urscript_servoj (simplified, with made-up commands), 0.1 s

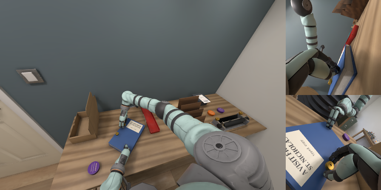R joints 59 36 -53 47 136 -108 -76, 510 -213 45, 0 1 -100, -56 83 1, 29, tips 12 18 104, 20 60 105, 6 59 105. L joints 16 8 -64 97 -36 -35 47, 354 -143 40, 63 -29 -72, -33 73 -59, 0, tips 11 -39 102, 18 -43 106, 3 -42 106. Torso joints 282. Base. Camera 109 -53 644, 62 -49 -61, -59 -81 5
right: servoj([1.0289, 0.6238, -0.9173, 0.8198, 2.3819, -1.8848, -1.3308])
right: rq_move(164)
right: set_thumb([0.012, 0.018, 0.104])
right: set_index([0.020, 0.060, 0.105])
right: set_middle([0.006, 0.059, 0.105])
left: servoj([0.2819, 0.1448, -1.1222, 1.6851, -0.6265, -0.6110, 0.8195])
left: rq_move(255)
left: set_thumb([0.011, -0.039, 0.102])
left: set_index([0.018, -0.043, 0.106])
left: set_middle([0.003, -0.042, 0.106])
set_torso([0.282])
set_base([0.000, 0.000, 0.0000])

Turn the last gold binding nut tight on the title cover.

right: servoj([1.0319, 0.6219, -0.9215, 0.8199, 2.3743, -1.8826, -1.3262])
right: set_index([0.020, 0.059, 0.105])
right: set_middle([0.005, 0.060, 0.105])
left: servoj([0.2824, 0.1443, -1.1217, 1.6746, -0.6265, -0.6084, 0.8214])
left: set_thumb([0.013, -0.041, 0.102])
left: set_index([0.017, -0.035, 0.103])
left: set_middle([0.004, -0.037, 0.104])
set_base([0.000, 0.000, 0.0001])
